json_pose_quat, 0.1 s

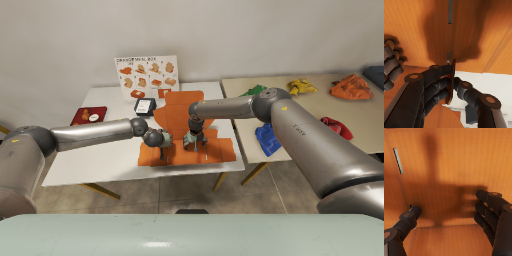R 544 -16 20, 5 2 -100, -7 100 1, 90, tips 0 -54 145, 23 53 146, 0 53 147, -23 53 147. L 542 149 63, 46 -5 -89, -1 100 -7, 0, tips 0 14 144, 23 -2 145, 0 -3 145, -23 -4 146. Base. Head 0 54. Camera 123 0 777, 58 0 -81, 0 -100 0
{"right": {"position": [0.544, -0.016, 0.020], "rotation": [0.024, -0.036, 0.999, 0.007], "gripper": 0.090, "thumb": [0.000, -0.054, 0.145], "index": [0.023, 0.053, 0.146], "middle": [0.000, 0.053, 0.147], "ring": [-0.023, 0.053, 0.147]}, "left": {"position": [0.542, 0.149, 0.063], "rotation": [0.237, -0.015, 0.971, -0.031], "gripper": 0.000, "thumb": [0.000, 0.014, 0.144], "index": [0.023, -0.002, 0.145], "middle": [0.000, -0.003, 0.145], "ring": [-0.023, -0.004, 0.146]}, "base": [0.000, 0.000, 0.000], "head": [0.000, 0.950]}

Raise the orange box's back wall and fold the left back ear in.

{"right": {"position": [0.542, -0.018, 0.002], "rotation": [0.032, -0.038, 0.999, 0.001], "gripper": 0.093, "thumb": [0.000, -0.057, 0.145], "index": [0.023, 0.065, 0.146], "ring": [-0.023, 0.053, 0.146]}, "left": {"position": [0.537, 0.150, 0.057], "rotation": [0.209, -0.019, 0.977, -0.023], "thumb": [0.000, 0.005, 0.140], "index": [0.023, 0.000, 0.144], "middle": [0.000, 0.001, 0.143], "ring": [-0.023, 0.003, 0.143]}}
